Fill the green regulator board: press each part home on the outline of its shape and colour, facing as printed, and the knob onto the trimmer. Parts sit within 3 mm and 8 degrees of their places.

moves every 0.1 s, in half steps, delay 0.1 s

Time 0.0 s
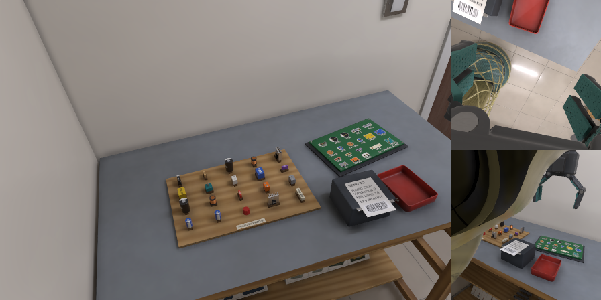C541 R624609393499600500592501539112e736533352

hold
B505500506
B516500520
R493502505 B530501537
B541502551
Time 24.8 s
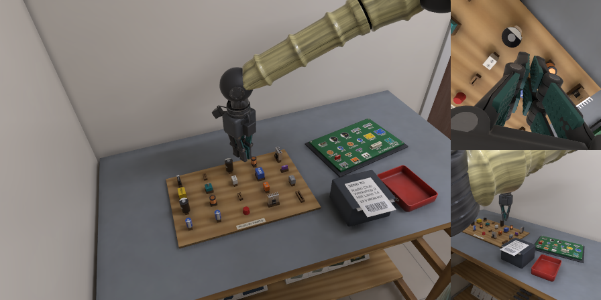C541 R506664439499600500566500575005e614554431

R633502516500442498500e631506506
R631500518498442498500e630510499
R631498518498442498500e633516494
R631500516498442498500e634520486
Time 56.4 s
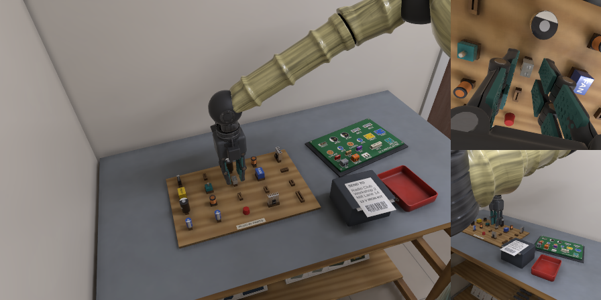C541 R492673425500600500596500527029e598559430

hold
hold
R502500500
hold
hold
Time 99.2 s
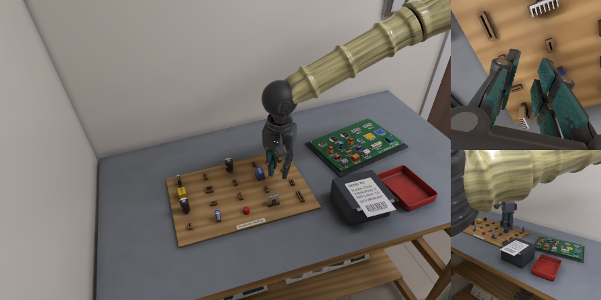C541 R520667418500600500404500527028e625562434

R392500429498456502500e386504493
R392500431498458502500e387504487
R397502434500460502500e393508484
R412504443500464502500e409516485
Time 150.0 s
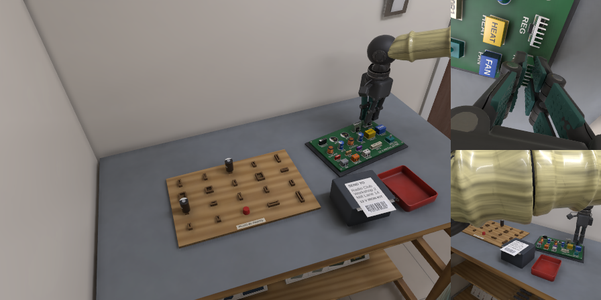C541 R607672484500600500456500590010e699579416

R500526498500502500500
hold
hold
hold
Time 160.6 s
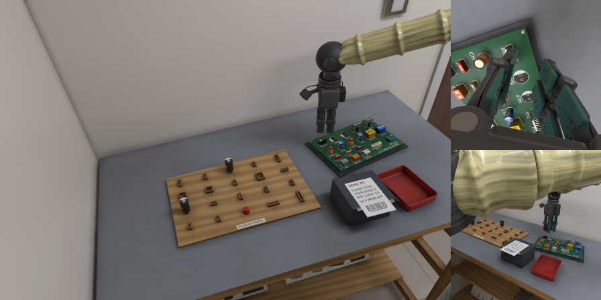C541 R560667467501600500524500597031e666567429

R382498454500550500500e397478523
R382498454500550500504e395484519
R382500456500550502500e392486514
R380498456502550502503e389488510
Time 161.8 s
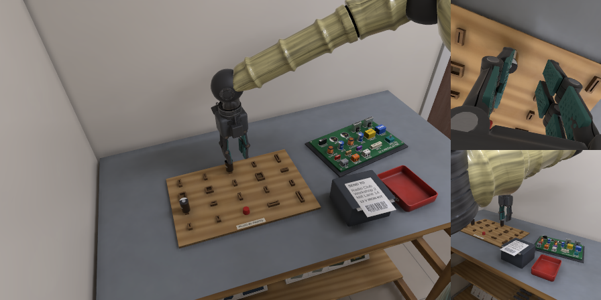C541 R492667440501600500595499532041e601560430

R479502494
R488504496500504500500
hold
hold
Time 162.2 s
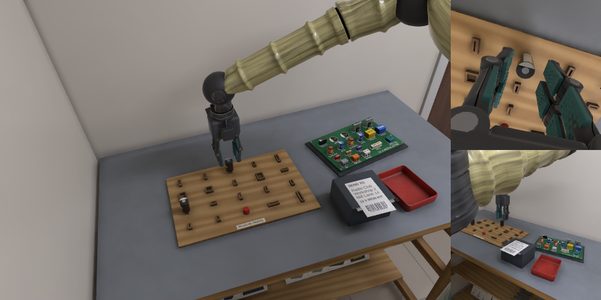C541 R489668439501600499596499527041e597560430

hold
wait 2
R502500498
hold
R500500500
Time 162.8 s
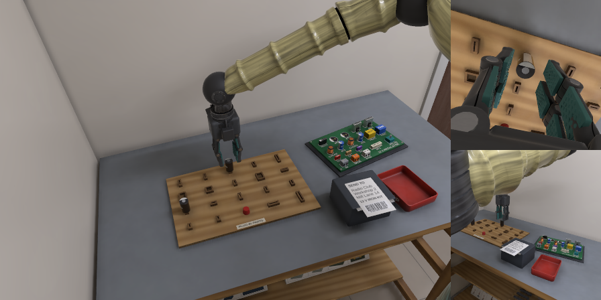C541 R489668439501600499596500527041e598560430

hold
hold
R498512498
R498522498
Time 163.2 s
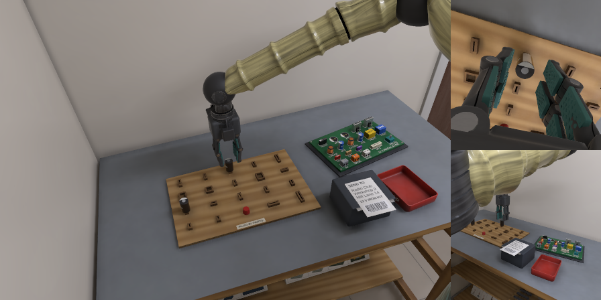C541 R489668439500600500596500527041e597561430

R498524500
R498516500500500500472
R500508498
hold
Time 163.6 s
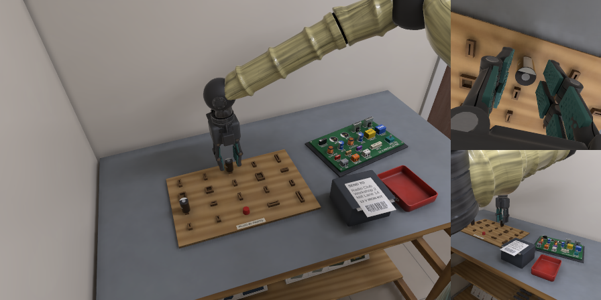C541 R489673439501600499596499527035e596562430

hold
R500498500
R500484500e506498501
R504468501500498500500e514488500
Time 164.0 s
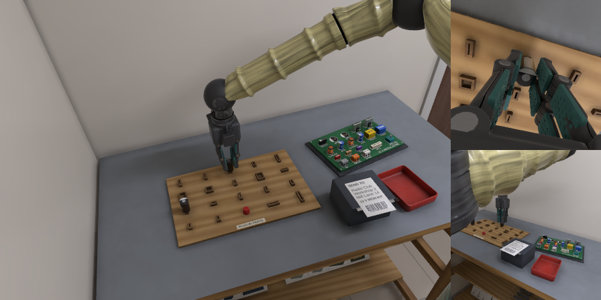C541 R489672439501600499596500527022e597562430

R525448508500486500500e538476502
R554438517500470500500e568472505
R590450529500450500500e600482510
R615474537498434500500e619500514
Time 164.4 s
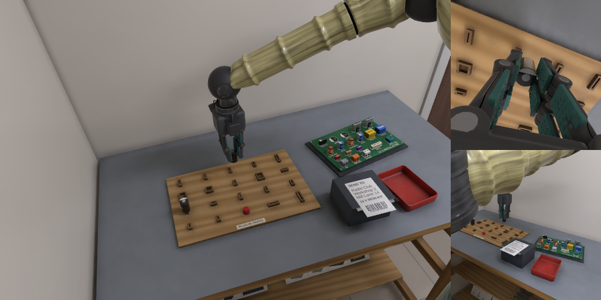C541 R497661442500600500591500542022e611557431

R627490543498428498500e628510511
R631498544498426498500e627516505
R629500540498424498500e626518499
R631500540500424498500e625522492
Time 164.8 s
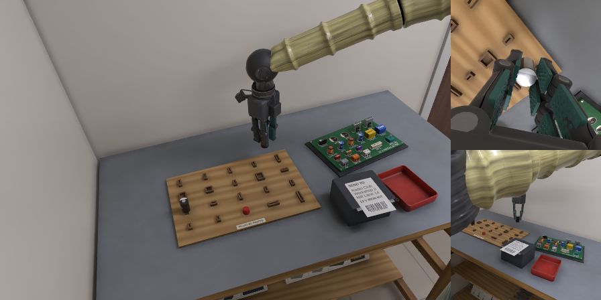C541 R524659451500600500555500583022e639560433

R631500542500426498500e622522486
R629502542498426498500e621526480
R627506541498426498500e616526475
R623510541500430498500e604530473
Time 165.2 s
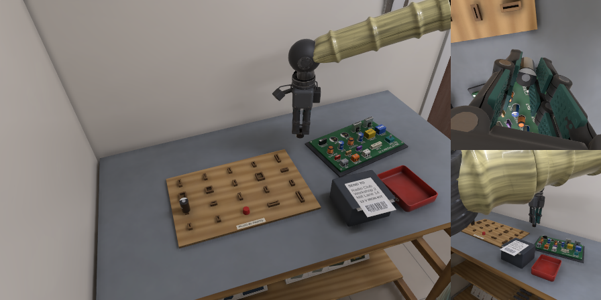C541 R553659461500600500502500600022e666566429

R606520534500440498500e587530474
R583532526500452498500e564532480
R552538517500468498500e534524489
R527536509500484500500
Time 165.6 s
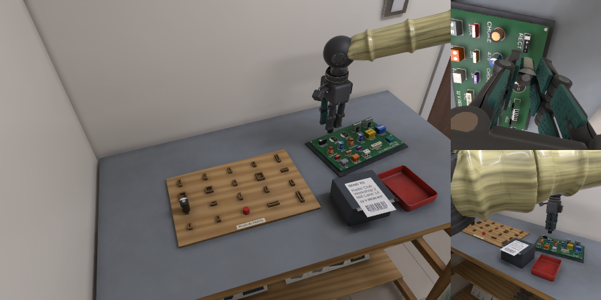C541 R574665468500600500461500592022e680572425

R510526502500494500500
R502516498
hold
R498502500
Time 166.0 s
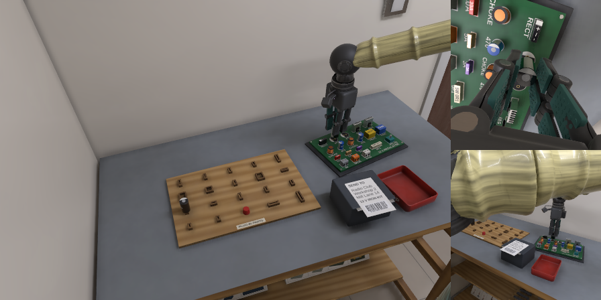C541 R576670469500600500457500590022e681573425

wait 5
R498498498
hold
hold
hold
R496502497
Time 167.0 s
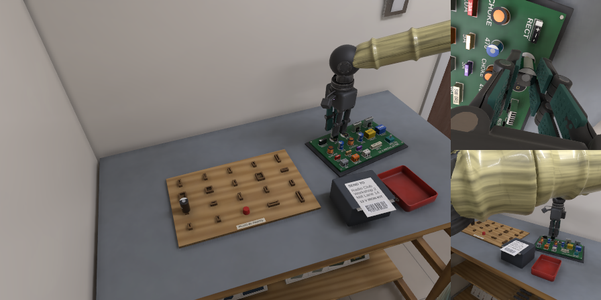C541 R576670469500600500457500590022e681573425

R494506497
R496510497500502500500
R498514498
R500518498
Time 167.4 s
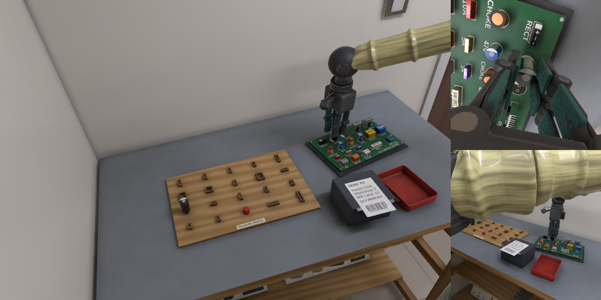C541 R575671468500600500458500591022e680574425

R500522498
R500522500
hold
hold
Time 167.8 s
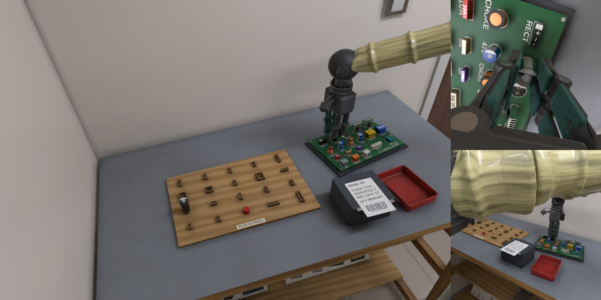C541 R575673468500600500458500591022e679574425

R500506498500500500504
R500500500500500498510
R500500500500500498508
R498494498
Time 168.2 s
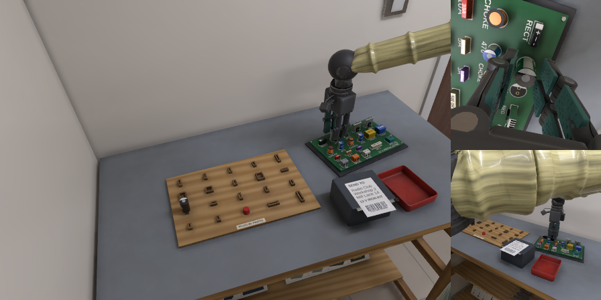C541 R575673469500600501458500591030e679574425

R499482496
R496470497
R485470491500506500500e498492500
R468476483500512500500e485494506
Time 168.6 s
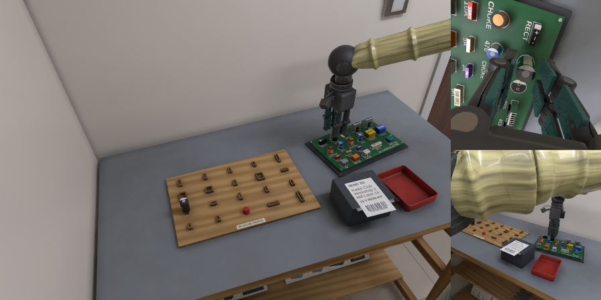C541 R574668467500600501460499591030e679572425

R439486465500524500500e459488515
R411494451500538500503e433482523
R390498439500546500500e410476528
R382500432500548500500e396476527
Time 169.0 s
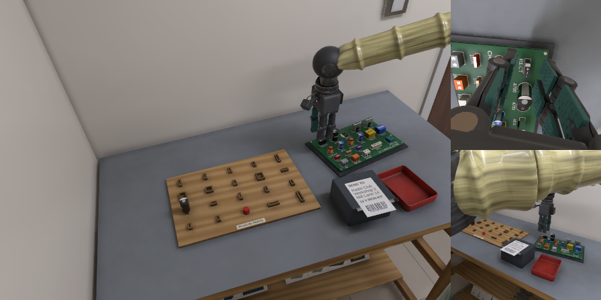C541 R556667458501600500484500599033e666568429

R382498432500548500500e395478523
R383498434500550502500e392480518
R381498434500552502500e388480514
R383500434500550502503e385484509
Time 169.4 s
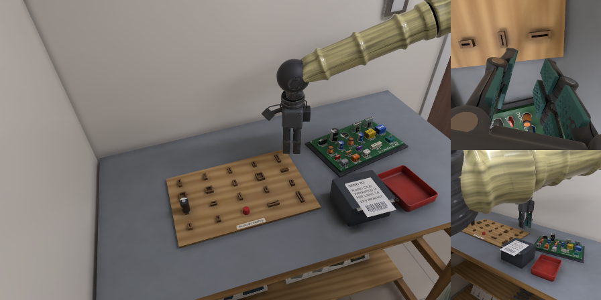C541 R531666443501600500522500598033e641564433

R382500432502550502500e384484503
R382498432502550502505e383486497
R383498434500550500500e380492492
R383500434500548500506e381492486
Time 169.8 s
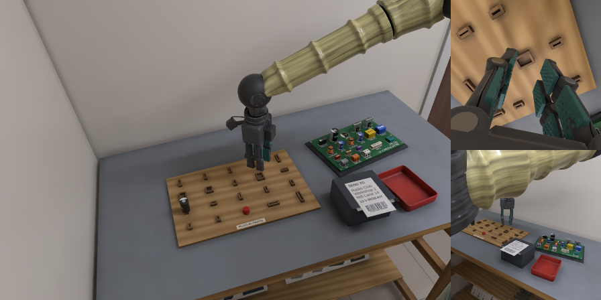C541 R505666428501600500557499582038e615561433

R383500434500548502500e380494480
R383498434502550502500e383492472
R385498434502550502500e386498469
R387500437500548502500e387500463
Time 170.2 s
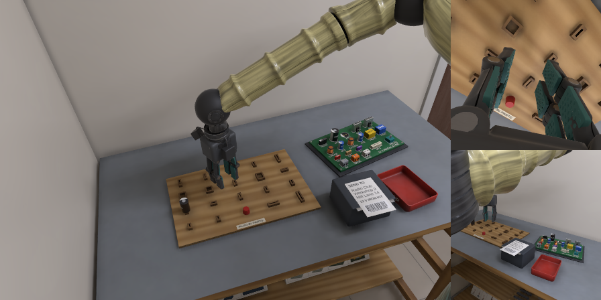C541 R480666413501600500583499556039e588559427

R402500445500542502500e403502464
R418500454502534502500e422502467
R441500466502526502500e443504474
R459502477500518502500
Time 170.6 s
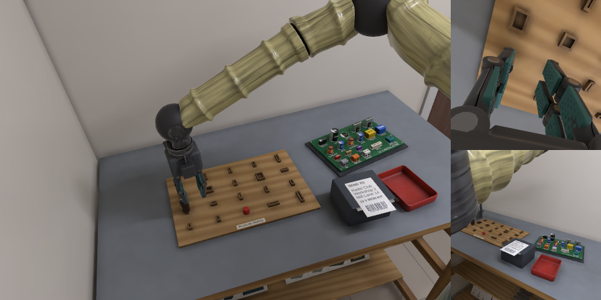C541 R462667403501600500595499532039e570560419

R478504488500510502500
R488504496
R496502497
R500502498500500500500
